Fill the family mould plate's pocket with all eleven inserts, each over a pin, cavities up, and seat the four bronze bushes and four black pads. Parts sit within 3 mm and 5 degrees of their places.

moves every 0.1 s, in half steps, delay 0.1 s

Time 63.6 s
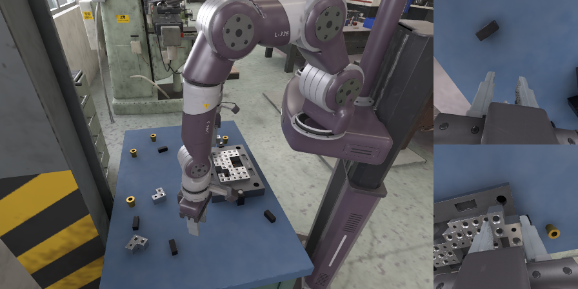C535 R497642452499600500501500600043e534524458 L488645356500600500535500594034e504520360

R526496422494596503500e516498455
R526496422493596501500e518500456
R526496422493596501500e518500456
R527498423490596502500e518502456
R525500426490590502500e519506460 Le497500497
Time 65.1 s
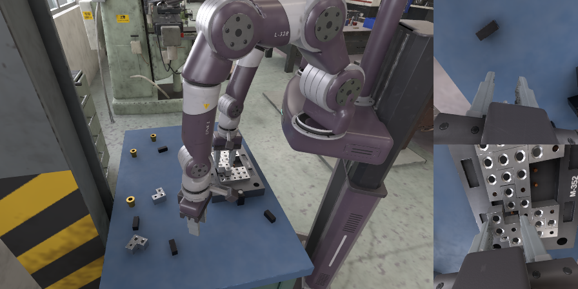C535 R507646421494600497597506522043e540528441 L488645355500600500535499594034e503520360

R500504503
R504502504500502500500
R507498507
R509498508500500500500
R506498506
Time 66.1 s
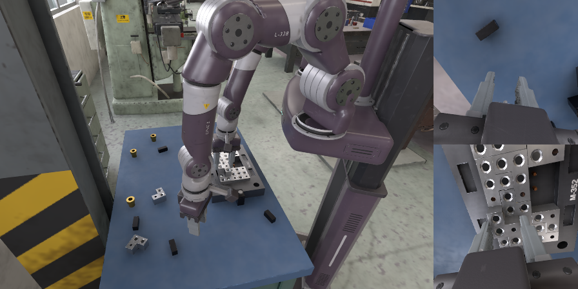C535 R507649422498600499598502522043e538531441 L488645356500600500535499594034e503520360

R503506500
R503506500501500499500
R500504500
R500506500
R500506500
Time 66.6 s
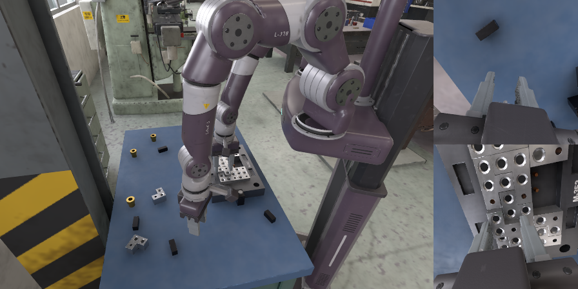C535 R507651422500600500598499522043e536534440 L488645356500600500535499594034e503520360

R501504501
hold
hold
R503500500500500500510
R503498500500500500505
hold
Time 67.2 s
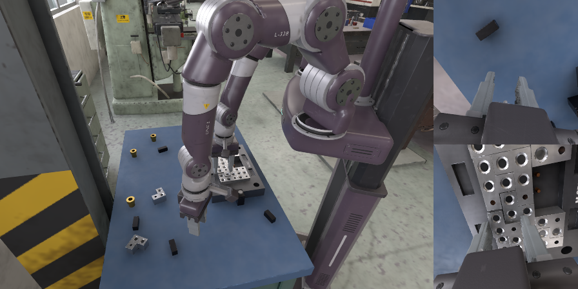C535 R507652422501600501598499522053e536534440 L488645356500600500535499594034e503520360

R501496501
R501492501
R501490501500500500481
R503492503
hold
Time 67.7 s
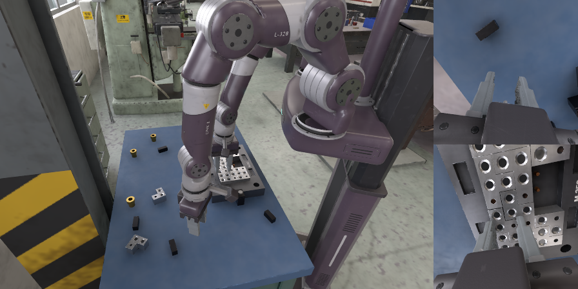C535 R507651422501600500598499522029e536533440 L488645356500600500535499594034e503520360

R503500500
R503504500
R501508501
R501512501
R501508501
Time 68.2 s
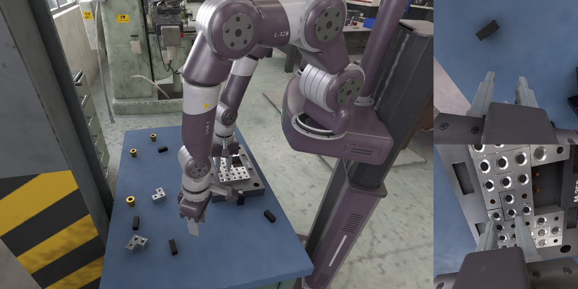C535 R507652422501600501598499522029e536534440 L488645356500600500535499594034e503520360

R503502503 L499498501
R504484510 L483498497
R507464524500500500519 L462498493
R516458558 L429498487500498500500
R527468596 L401500481500496500500
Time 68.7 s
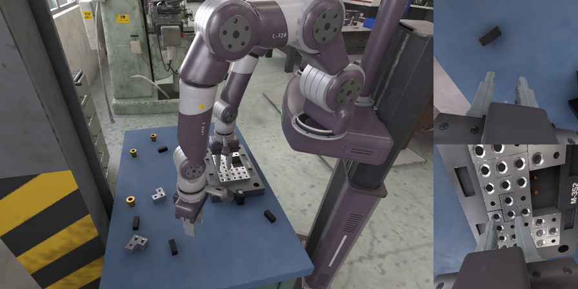C535 R507648425500600500598500522048e538528444 L482645354501600501535499594034e501522360

R533484624 L385518480500496500500
R534494640 L387536482499496501500
R536498644 L414544485
R539500644 L445538491
R541500644 L474522495
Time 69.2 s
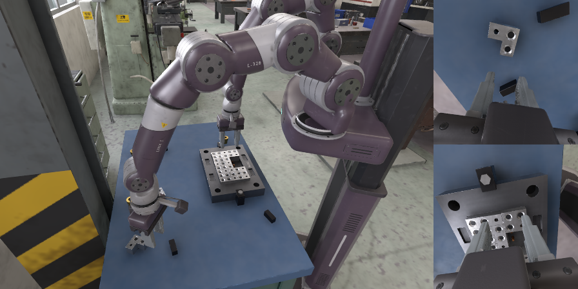C535 R515645458501600499598500522048e538521465 L456653350502600500532499595034e492539360

R540498645
R539498647
R539500647
R540500645
R539498644
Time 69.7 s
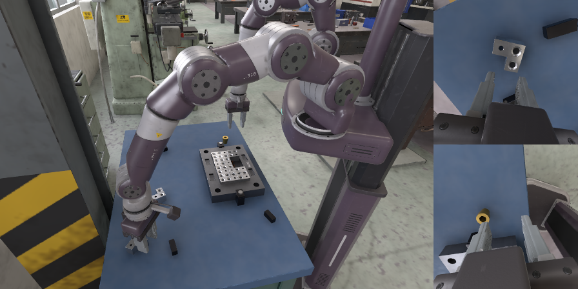C535 R524645495500600498598500522048e543520492 L454655349501600500532500595034e492540360

R539498644
R537498637
R530500607
R521500570
R512500534504500499500
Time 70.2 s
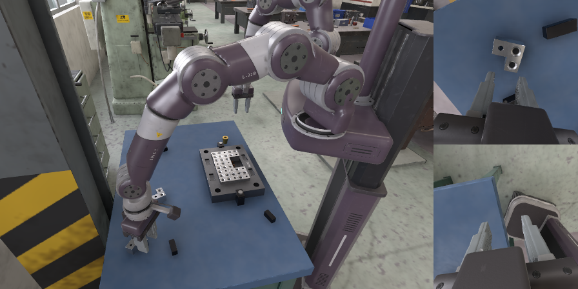C535 R532645527500600498598500522048e551522511 L454655349500600500532500595034e492540360

R504498513
hold
hold
hold
hold
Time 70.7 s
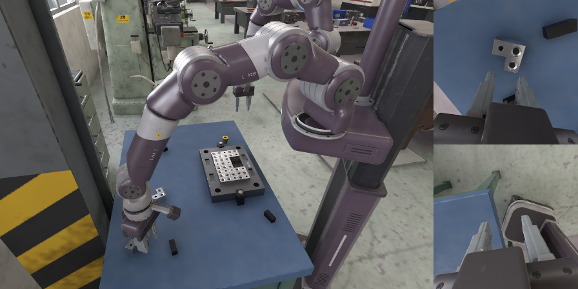C535 R533645529501600500598499522048e551523511 L453655349500600500532500595034e492540360

hold
L500498500
hold
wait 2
L493500507500502500500
L486502514500504500500
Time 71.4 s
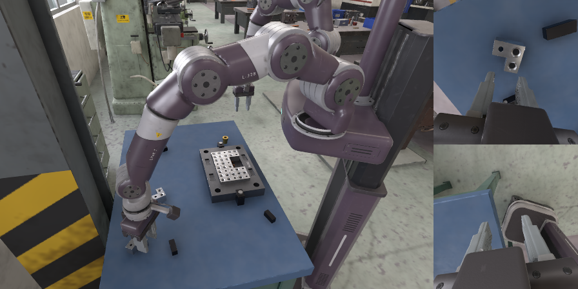C535 R533645529501600500598499522048e551523511 L453655349500600500532500595034e491541360

L485504516500504500500
L487506510501504501500
L493508504
R503498500 L500510503
L501514501
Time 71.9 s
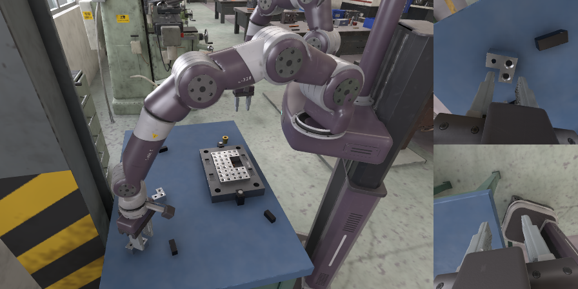C535 R533645529501600500598499522048e551523511 L450657352500600501535499594034e490544362

L503516500
L503512500
L501502499499500501466
hold
hold
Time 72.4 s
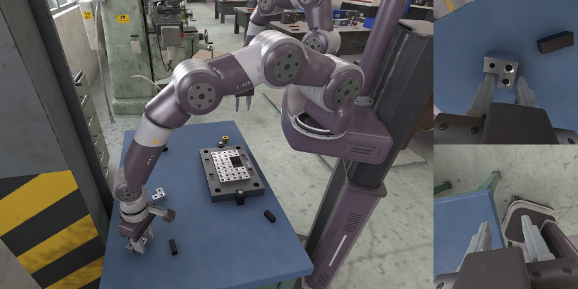C535 R533645529501600500598499522048e551523511 L450660352500600500535500594021e490546362

L501496501
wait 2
L501492501
L511474511500504500500
Re506502494 L526450525500510500500
L550422555500518500500
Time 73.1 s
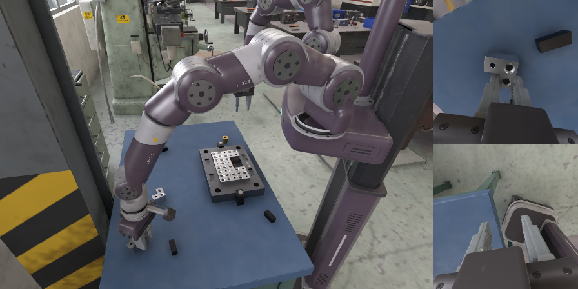C535 R533645529501600500598499522048e551523511 L451657354500600500537500593021e491540363

L575406581500526500500
L592426598501534499500
L597458603500536497500
L597484606500536497500
L597494606501536499500
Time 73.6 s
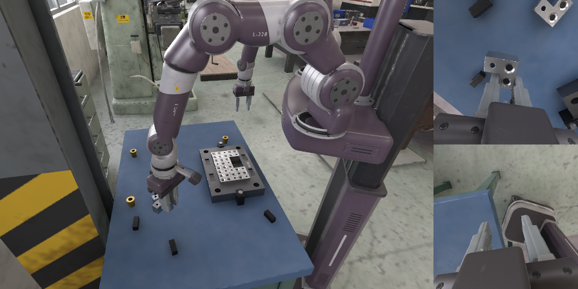C535 R533645530501600500598499522048e551523511 L471641376499600499560501580021e499518379

L599498605503538497500
L599498605503538497500
L599498605501536499500
L599498605501536499500
L597496606501538499500
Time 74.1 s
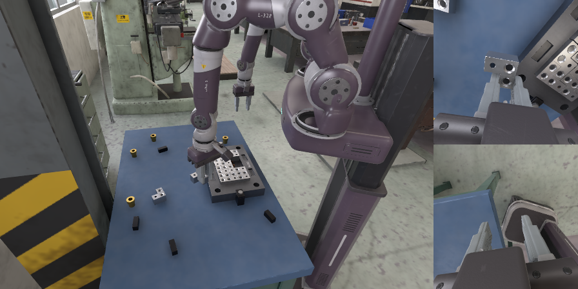C535 R533645530501600500598499522048e551523510 L497641404500600500583500556021e508514402

L597496603501536499500
L593498602501536499500
L586504598501534499500
L567516577503526500500
L542524552503518500500
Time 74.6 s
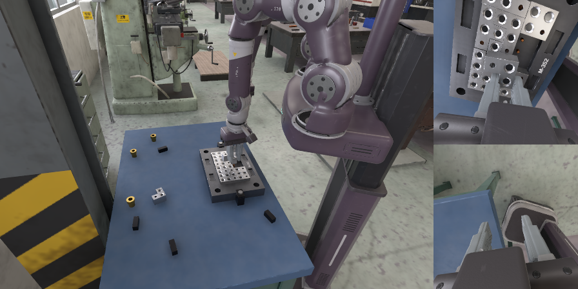C535 R533645530501600500598499522048e551523510 L521643429500600499596500527021e527517424

L519516527
hold
hold
hold
hold
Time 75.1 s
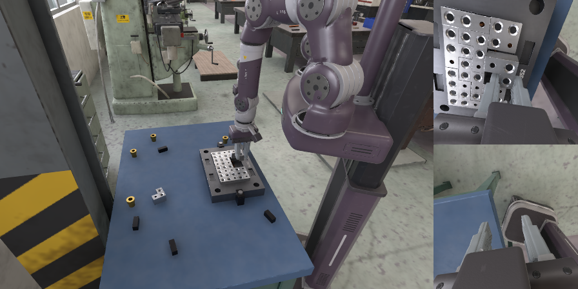C535 R533645530501600500598499522048e551523510 L524646434500600500597500522021e530519425

hold
L503500497
hold
hold
hold
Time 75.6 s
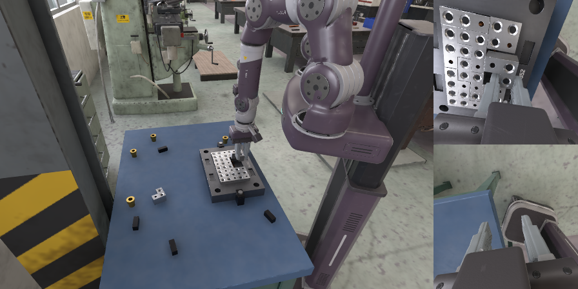C535 R533645530501600500598499522048e551523510 L525646434500600500597500522021e530520425

L500500497
L500504494500502500500
L500506492
L499506493
L499504496
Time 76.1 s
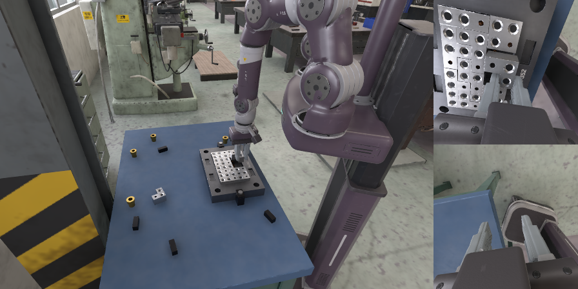C535 R533645530501600500598499522048e551523510 L524648433501600500598499521021e530521424

L500506497
L500508500
L500508500
L499508499
L499508499
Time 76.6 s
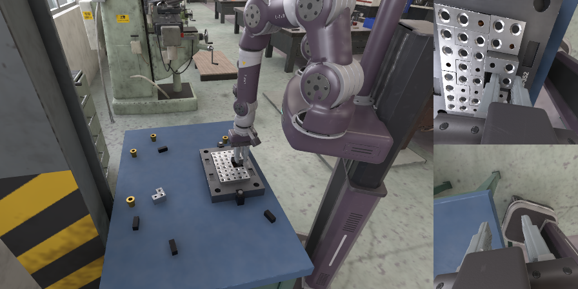C535 R533645530501600500598499522048e551523510 L524650433500600500598500521021e529524425

L501506499
L501506499
L501508499
L503510497
L503508497
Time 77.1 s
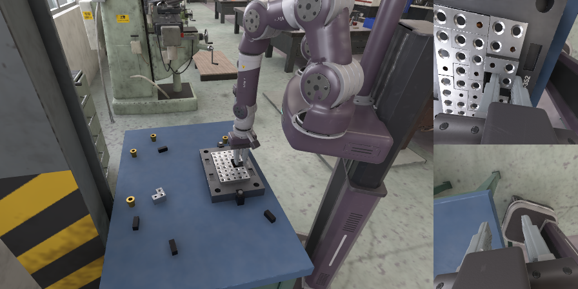C535 R533645530501600500598499522048e551523510 L524653434500600500598500521021e530527425

L503506497
hold
L501500496500502500500
hold
hold
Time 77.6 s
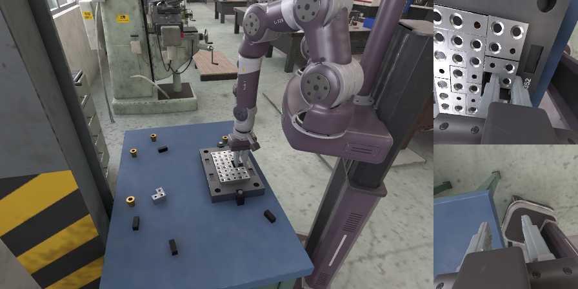C535 R533645530501600500598499522048e551523510 L524654434500600500598500521021e530528425

L501500499500500500510
L501498499500500500506
L501496499
L500492497
L499476496
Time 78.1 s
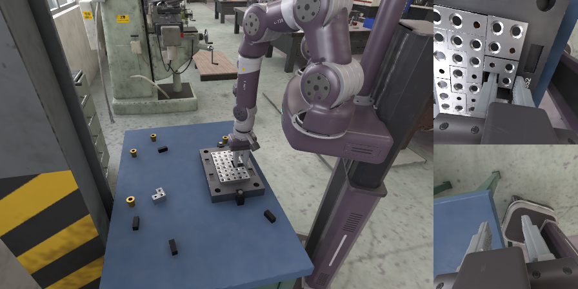C535 R533645530501600500598499522048e551523510 L524654433500600500598500521027e530527425

L493460493500498500530
L471460481500494500500
L446468467500492500500
Re501500499 L417482450500488500500e427482463
L399494435500484500500
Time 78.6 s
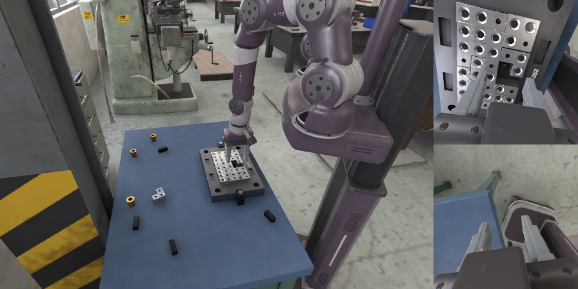C535 R533645530501600500598500522048e551523510 L516646429500600501597500525057e521519418

L389500428500482500500
L389502425499482501500
L389500425499482501500
L389500428499482501500
L387500429497482503500
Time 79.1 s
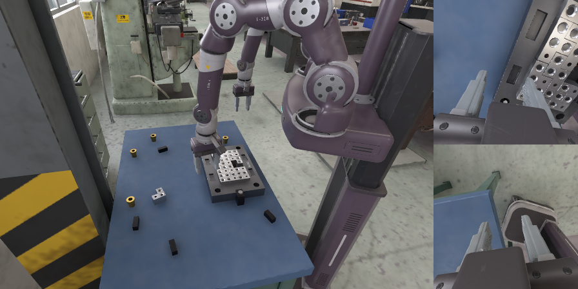C535 R533645530501600500598499522048e552523510 L486646412501600502592498540057e504522401

L387502429497482503500
L389518431499482501500
L397536436499484501500
L423544450497488503500
L452538467497492503500
